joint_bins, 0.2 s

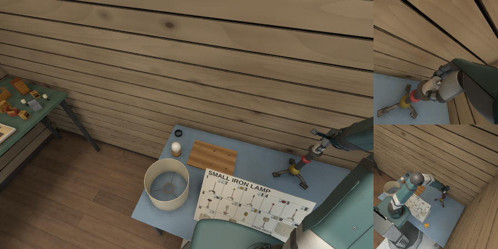R joints 25 33 110 0 4, 590 -230 1032, 3 3 -100, 88 -48 2, 27, tips 16 26 124, 24 68 125, 6 68 125. Torso joints 742. Base. Camera 12 197 1693, 60 20 -78, 32 -95 0

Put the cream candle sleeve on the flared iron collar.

128 128 128 128 128 37 128 120 130 129 132 129 128 132 129 128 128 128 128
